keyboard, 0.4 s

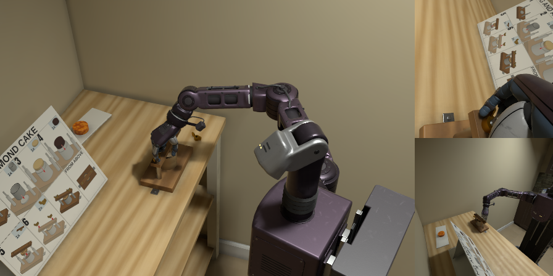R -134 1057 1089, 0 100 0, -87 0 -50, 26, tips 13 11 104, 13 62 105, 5 37 62, -8 34 55, -18 33 50. Base. Camera 2042, 0 67 74, 100 1 0

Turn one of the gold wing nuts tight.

> a10 w11 e1 z3 index 0 4 1
